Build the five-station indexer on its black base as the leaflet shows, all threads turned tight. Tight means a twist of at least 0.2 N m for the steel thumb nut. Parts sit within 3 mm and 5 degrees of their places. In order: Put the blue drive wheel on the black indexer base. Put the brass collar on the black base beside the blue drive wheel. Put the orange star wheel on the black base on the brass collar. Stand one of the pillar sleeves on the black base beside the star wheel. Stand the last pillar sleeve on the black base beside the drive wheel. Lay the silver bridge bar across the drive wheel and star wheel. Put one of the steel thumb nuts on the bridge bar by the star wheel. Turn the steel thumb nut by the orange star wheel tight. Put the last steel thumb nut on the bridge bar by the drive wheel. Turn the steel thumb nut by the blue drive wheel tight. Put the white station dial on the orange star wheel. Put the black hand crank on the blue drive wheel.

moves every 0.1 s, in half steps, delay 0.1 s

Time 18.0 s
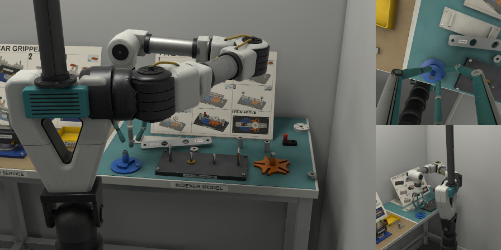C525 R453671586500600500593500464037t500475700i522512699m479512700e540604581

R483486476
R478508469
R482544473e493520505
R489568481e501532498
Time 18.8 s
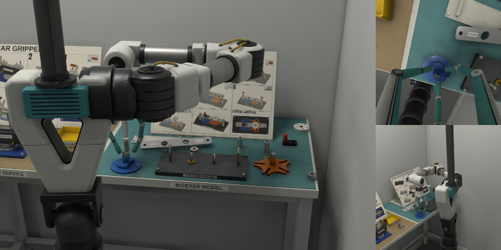C525 R450680581500600500593500464037t500475700i522512699m479512700e538608583

hold
Rt500503500i498499500m502499500
Rt500506500i496498500m504498500
Ri496498500m504498500
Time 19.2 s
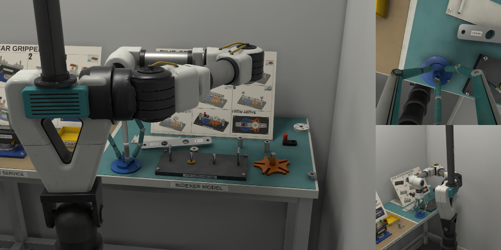C525 R450683581500600500593500464036t500476700i521512699m479512699e538610583

Rt500506500i496498500m504498500
Rt500506500i496498500m504498500
Rt500506500i496498500m504497500
Rt500506500i496498500m500499500
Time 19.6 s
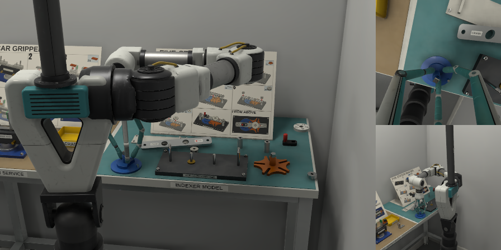C525 R450683581500600500593500464023t500484700i516509699m483510700e538610583

Rt500501500i496498500
Rt500500499i496497500
Ri496497500
Ri496497500
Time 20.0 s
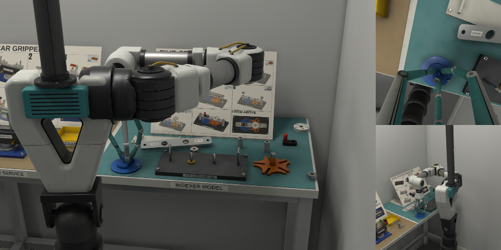C525 R450683581500600500593500464019t500485700i511507699m483510700e538610583

Ri496498500
Ri496498500
Ri496498500
Ri499500500m501499500
Rt500505499i495497498m507496498
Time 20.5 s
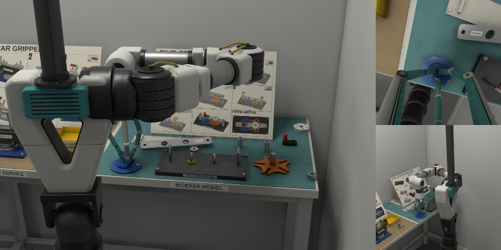C525 R450683581500600500593500464015t500485700i506503700m483510700e538610583

Rt500509497i490495495m511493496
Rt500508497
Rt500508498i490494496
hold
Rm509493497
Ri491495496
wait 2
Rt500504498i496497498m505496498
Rt500499500i500499500m501500500
Ri501500500m499500500
Rt500499500i501501500m498501500
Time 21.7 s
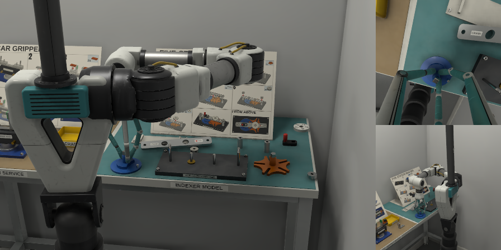C525 R450683581500600500593500464014t500485700i506503700m484510700e538610583

Rt500498500i502501500m498501500
Rt500497500i502501500m497501500
Rt500492500i511506500m493503500
Rt500492500i514508500m492503500
Rm496502500
Rm500499500
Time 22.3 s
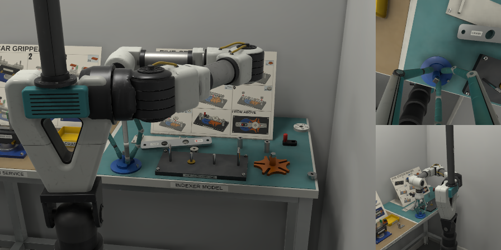C525 R450683581500600500593500464032t500477700i516509700m477513700e538610583

Rm503499500
Rm502499500
R498494499
R498484499
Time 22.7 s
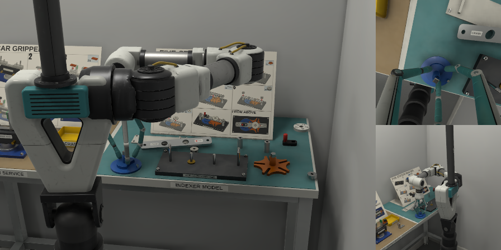C525 R450683581500600500593500464037t500475700i521512700m478513700e538610583

R498472499
R496462498
R497460496
R497462496
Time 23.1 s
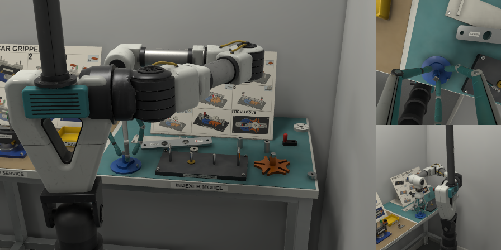C525 R450679581500600500593500464037t500475700i521512700m478513700e538608583

R498472499
hold
hold
hold
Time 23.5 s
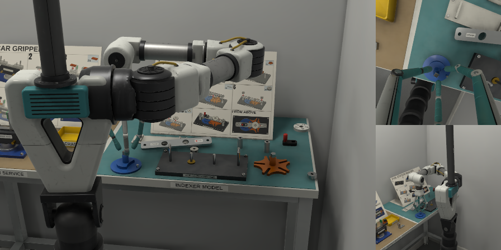C525 R450675581500600500593500464037t500475700i521512700m478513700e538606584

hold
R497482496
R496468496
R493470492
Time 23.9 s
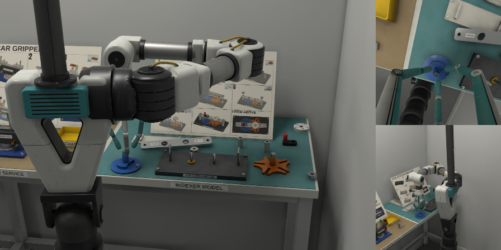C525 R450674581500600500593500464037t500475700i521512700m478513700e538606584

R491486487
R491526487
R492558489
R495570493
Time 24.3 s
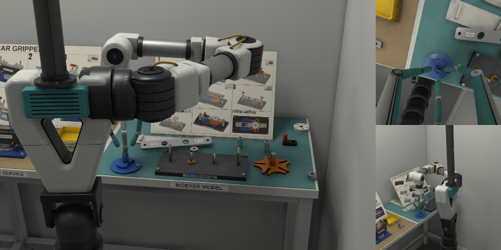C525 R449673580500600500593500464037t500475700i521512700m478513700e537605584

R496560494e511526492
R497538496e511516492
hold
hold
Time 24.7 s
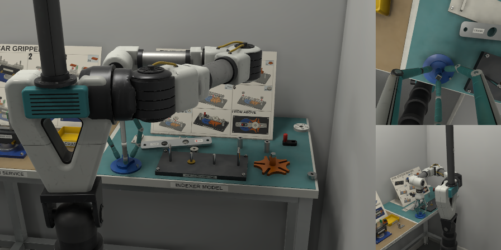C525 R449682579500600500593500464037t500475700i521512700m478513700e536610584

Rt500503500i497499500m503498500
Rt500505500i495498500m504497500
Rt500505500i495498500m504497500
Rt500505500i496497500m505497500
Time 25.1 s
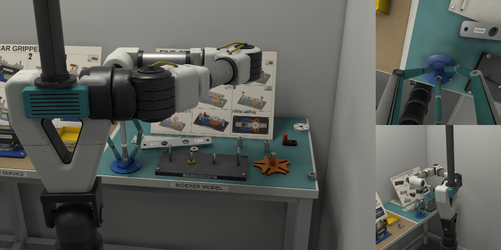C525 R449683579500600500593500464029t500479700i518511700m481511700e536610584

Rt500505500i496497500m505498500
Rt500505500i496497500m505498500
Rt500505500i496497500m505497500
Rt500501500i495497500m504497500
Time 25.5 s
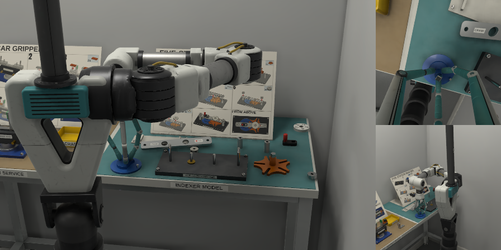C525 R449683579500600500593500464018t500485700i513508700m487508700e537610584

Rt500502499i498499499m501499499
Rt500506498i493496497m506496497
Rt500510496i488493495m511494495
Rt500512496i486492494m514492494
Ri486492494
hold
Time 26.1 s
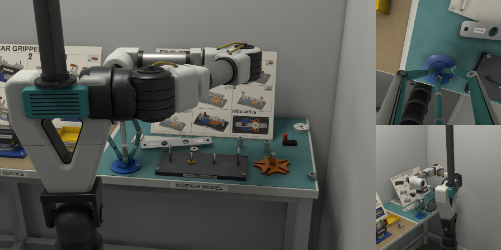C525 R449683579500600500593500464014t500487699i512507699m489507699e537610584

Rm513493495
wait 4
R499496497
hold
hold
R501480498500504500500
R505462498500512500500
